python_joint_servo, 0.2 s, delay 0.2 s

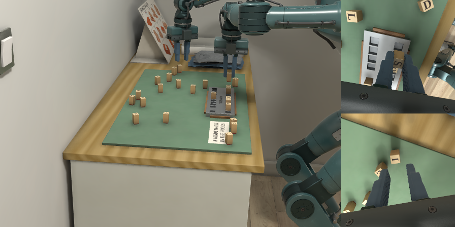R joints 96 30 -116 59 -72 73 82, 597 -261 71, 0 2 -100, -85 -53 -1, 27. L joints 87 5 -96 88 88 -84 -7, 415 -53 79, 0 1 -100, -100 0 0, 15. Torso joints 248. Base. Camera 434 1583 562, 10 -93 -36, -99 -12 2
right.servo_j([1.680, 0.525, -2.031, 1.027, -1.256, 1.271, 1.438])
right.gripper.move(0.027)
left.servo_j([1.527, 0.095, -1.682, 1.544, 1.527, -1.463, -0.116])
left.gripper.move(0.015)
torso.move(0.248)
base.move(0.000, 0.000, 0.000)

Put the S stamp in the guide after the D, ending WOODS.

right.servo_j([1.659, 0.513, -2.033, 0.968, -1.249, 1.261, 1.502])
left.servo_j([1.526, 0.095, -1.681, 1.548, 1.523, -1.460, -0.108])
left.gripper.move(0.011)
